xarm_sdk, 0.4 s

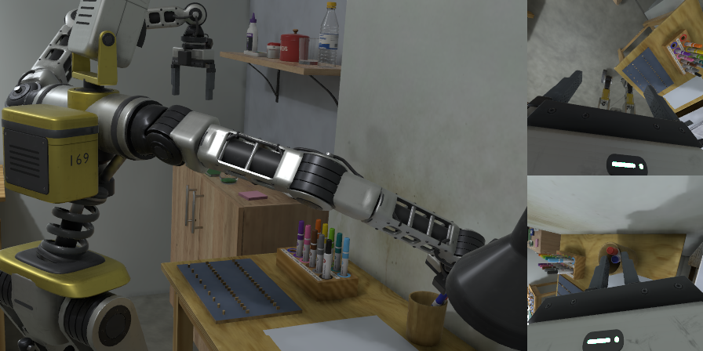R 392 -665 892, 68 30 -66, -11 -85 -51, 23. L 487 129 1200, 0 0 -100, 0 -100 0, 110. Base. Camera -841 -1046 1400, 80 55 -23, 58 -81 6
right.set_servo_cartesian([391.9, -664.6, 892.3, -142.7, -33.4, -30.4])
right.set_gripper_position(176)
left.set_servo_cartesian([487.4, 128.8, 1199.8, 180.0, 0.0, 0.0])
left.set_gripper_position(850)
base.move(0.0, 0.0, 0.0)

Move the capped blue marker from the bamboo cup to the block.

right.set_servo_cartesian([397.7, -649.4, 867.4, -142.8, -33.5, -30.3])
